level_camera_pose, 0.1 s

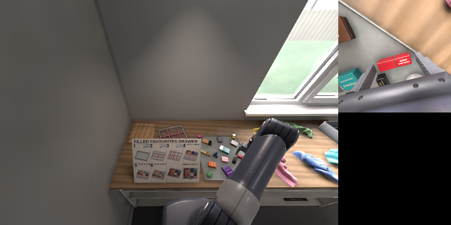R 557 793 429, 0 100 1, 77 1 -63, 92. Base. Camera 825, 0 64 77, 100 0 0
R639698357500600501577501437092 B500500500

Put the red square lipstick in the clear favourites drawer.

R639698357500600501577501437052
